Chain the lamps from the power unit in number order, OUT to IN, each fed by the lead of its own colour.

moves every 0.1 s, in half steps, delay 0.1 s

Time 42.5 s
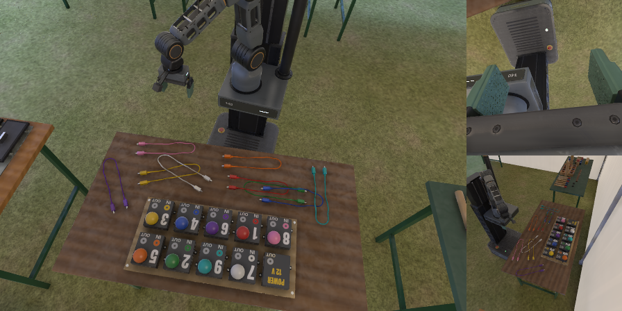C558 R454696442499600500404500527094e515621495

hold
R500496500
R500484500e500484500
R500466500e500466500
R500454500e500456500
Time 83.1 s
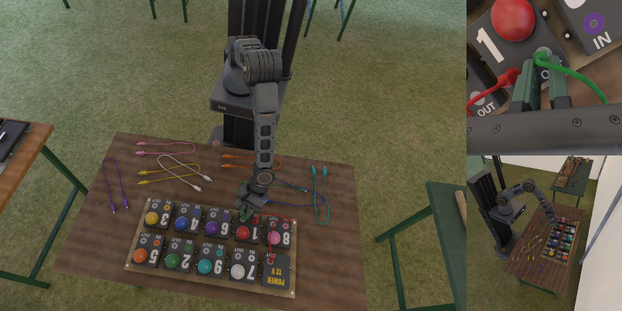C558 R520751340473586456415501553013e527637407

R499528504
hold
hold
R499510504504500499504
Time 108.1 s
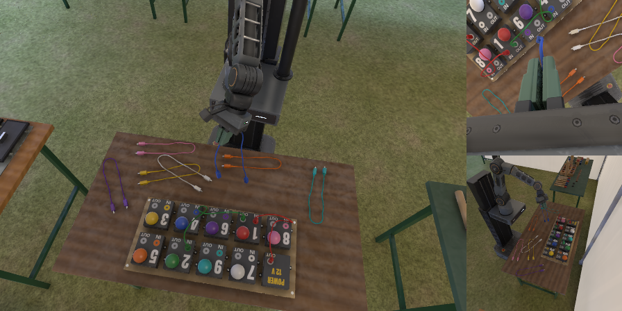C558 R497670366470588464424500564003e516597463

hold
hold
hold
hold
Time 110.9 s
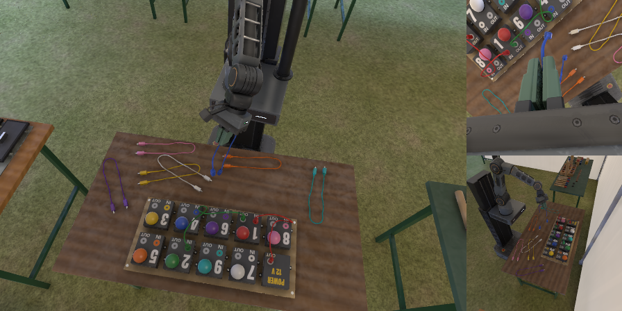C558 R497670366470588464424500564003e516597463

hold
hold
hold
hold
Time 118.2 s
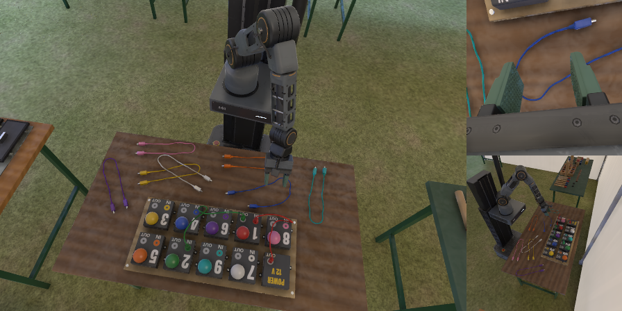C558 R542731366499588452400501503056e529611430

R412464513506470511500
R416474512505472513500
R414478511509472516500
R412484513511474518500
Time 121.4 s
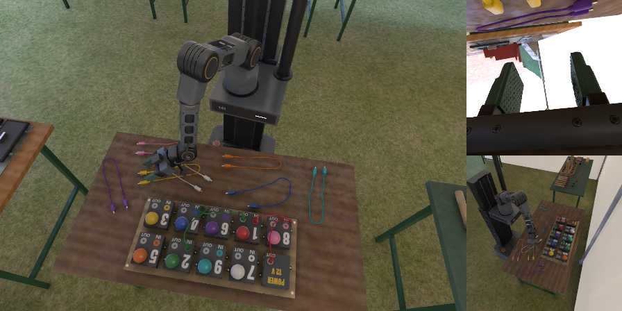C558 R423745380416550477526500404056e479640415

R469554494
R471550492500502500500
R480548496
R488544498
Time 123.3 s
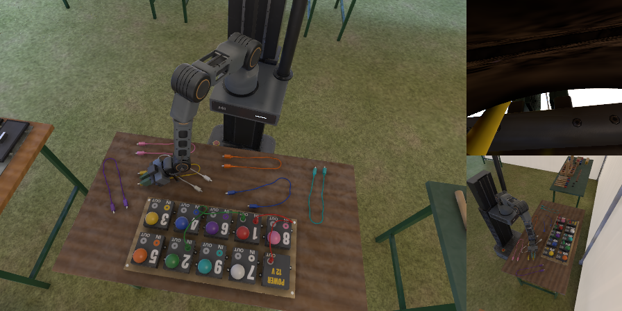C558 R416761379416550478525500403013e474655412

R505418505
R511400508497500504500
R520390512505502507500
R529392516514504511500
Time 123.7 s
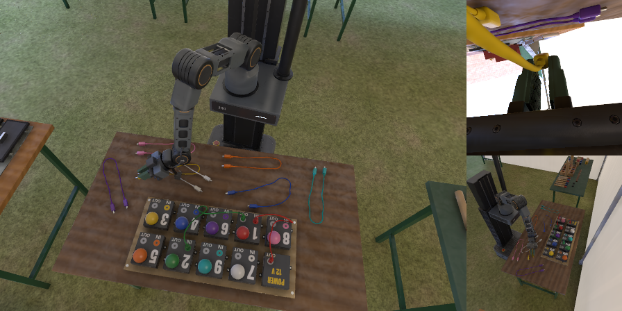C558 R418743380415548477526499403013e479638417

R536394522520508510500
R542398525521510508500
R546398525521510506500
R548400526519510506500
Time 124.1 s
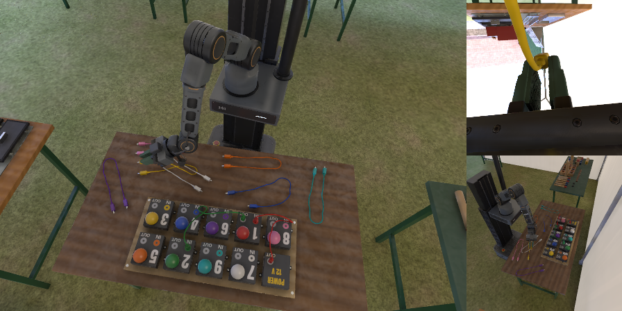C558 R426721385411545488520514403013e490620424

R547400528518510504500
R546400527514510501500
R542398525509512498500
R536396522505514495500
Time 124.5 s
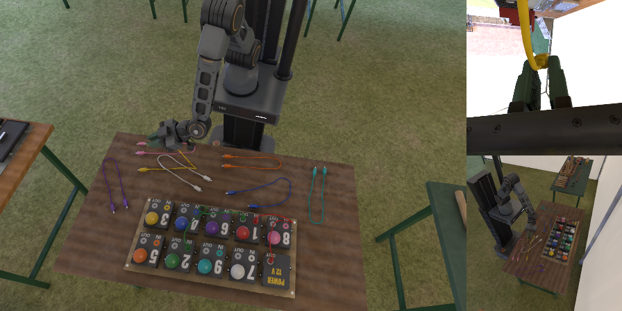C558 R436699390410544499514525404013e501607438

R529394520502514492500
R521392516496514491500
R514390513490514488500
R509390508489512485500
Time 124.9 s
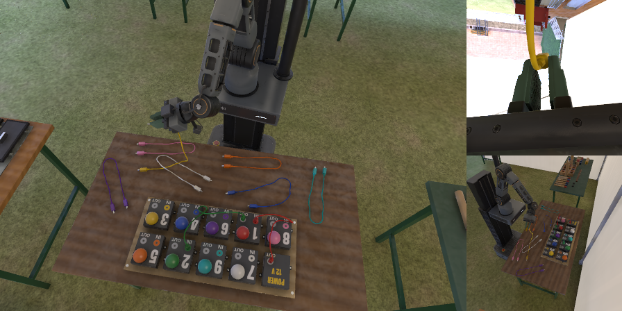C558 R442677394413549507506523403013e509599455

R503390505485512483500
R499390504484510480500
R497392504482506480500
R496394501482502480500
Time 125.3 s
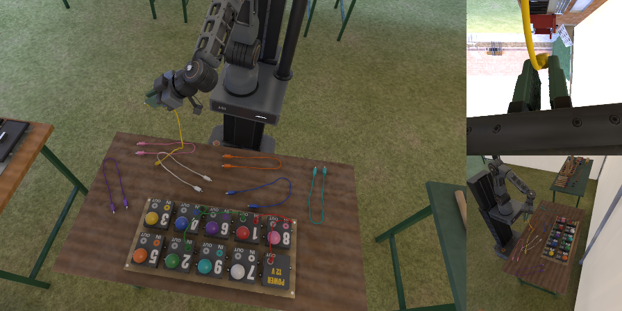C558 R443653396421561507500512401013e513596468

R498414502483500484500
R498438500488500489500
R498466500493500495500
hold
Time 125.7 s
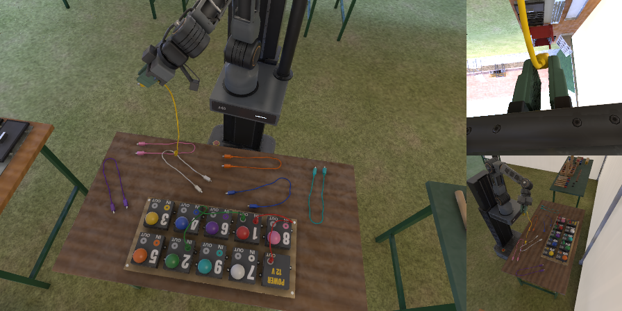C558 R442637396428570500501500400013e515596472

hold
hold
hold
hold
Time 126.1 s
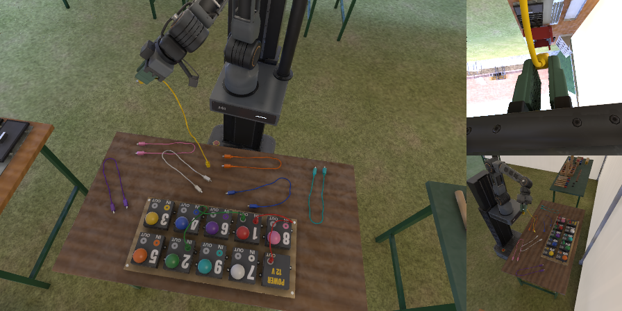C558 R442636396428570499501500400013e515596472

hold
hold
hold
hold
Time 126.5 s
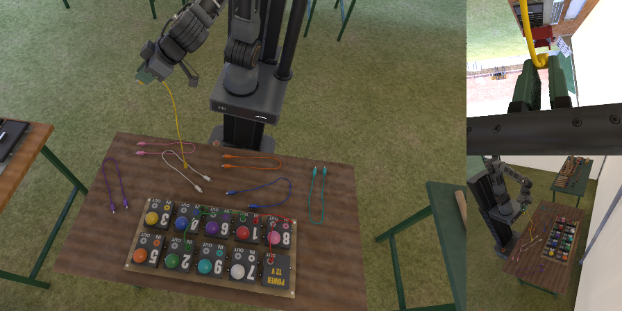C558 R442636396428570499501500400013e515596472

hold
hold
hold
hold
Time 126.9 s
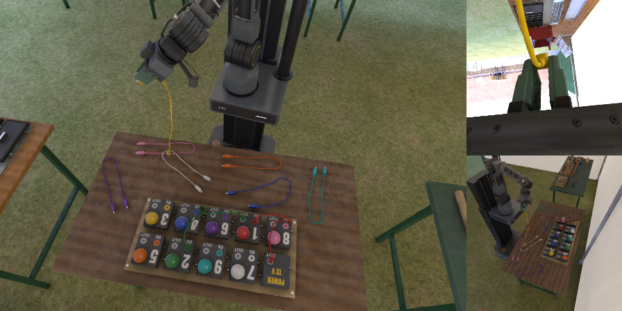C558 R442636396428570499501500400013e515596472

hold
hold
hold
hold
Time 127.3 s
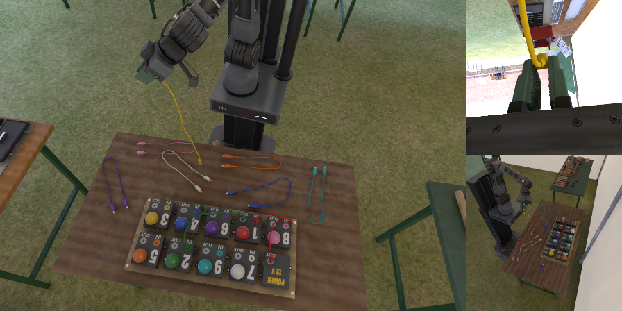C558 R442636396428570499501500400013e515596472

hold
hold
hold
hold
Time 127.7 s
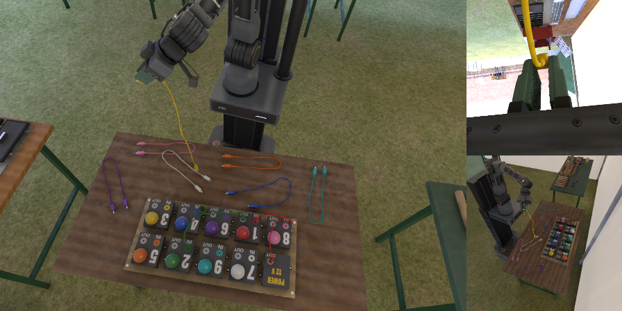C558 R442636396428570499501500400013e515596472

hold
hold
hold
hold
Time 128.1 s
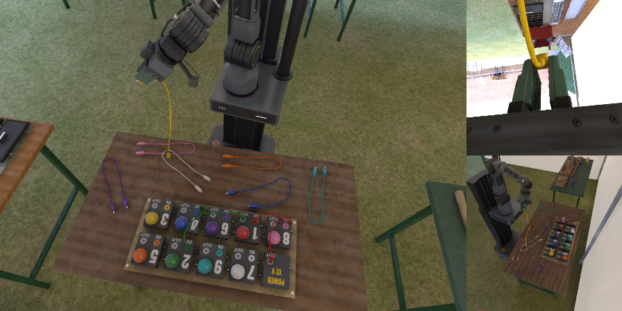C558 R442636396428570499501500400013e515596472

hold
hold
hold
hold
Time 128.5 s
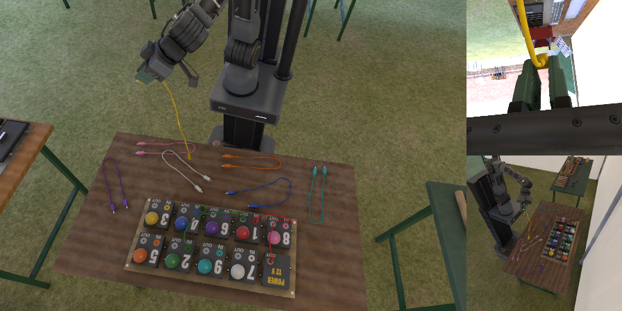C558 R442636396428570499501500400013e515596472

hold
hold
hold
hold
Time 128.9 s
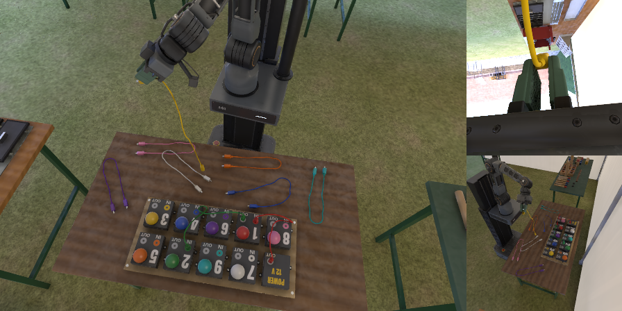C558 R442636396428570499501500400013e515596472

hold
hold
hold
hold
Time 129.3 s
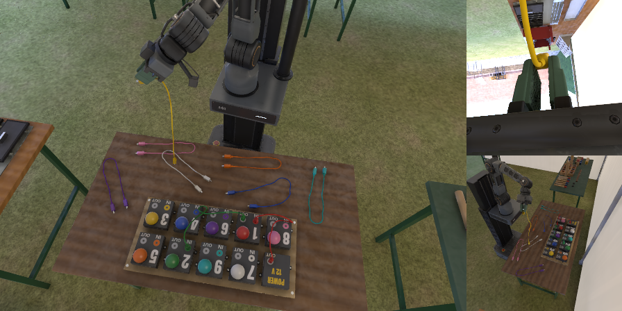C558 R442636396428570499501500400013e515596472

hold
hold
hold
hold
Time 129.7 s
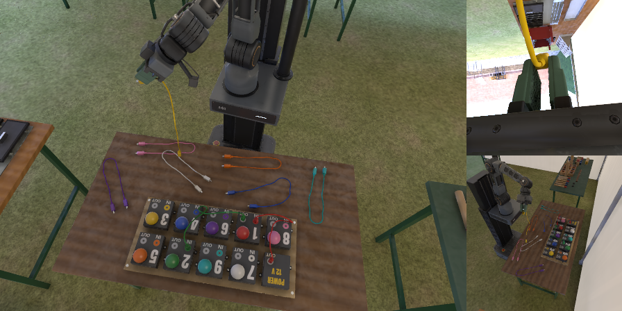C558 R442636396428570499501500400013e515596472

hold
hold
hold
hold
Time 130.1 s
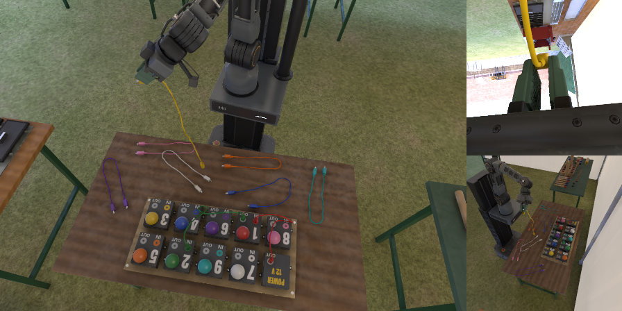C558 R442636396428570499501500400013e515596472

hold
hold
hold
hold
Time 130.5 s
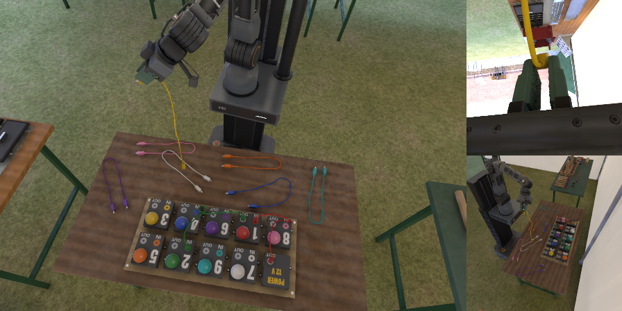C558 R442636396428570499501500400013e515596472

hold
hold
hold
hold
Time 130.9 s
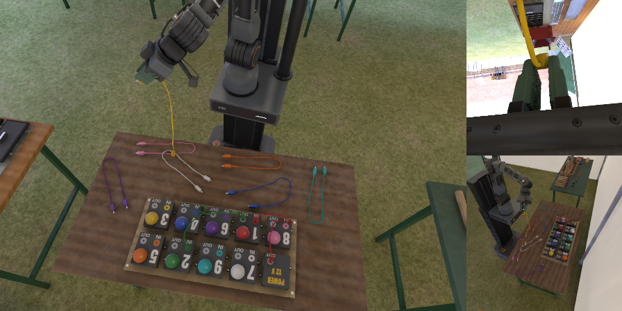C558 R442636396428570499501500400013e515596472

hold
R488522498507502497500
R472548496510506492500
R450574496504516482500
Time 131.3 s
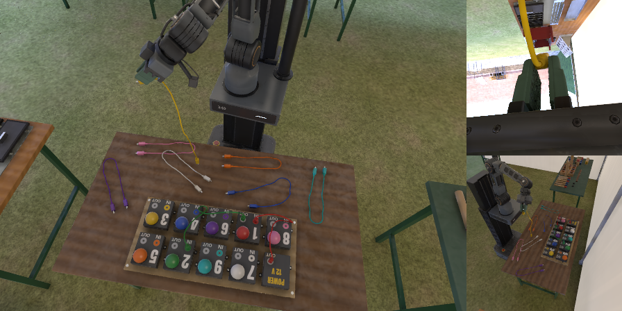C558 R441639396430571502500503400013e513596468

R433588497495524473500
R425596497488530467500
R423598497484530468500
R425598497482530470500
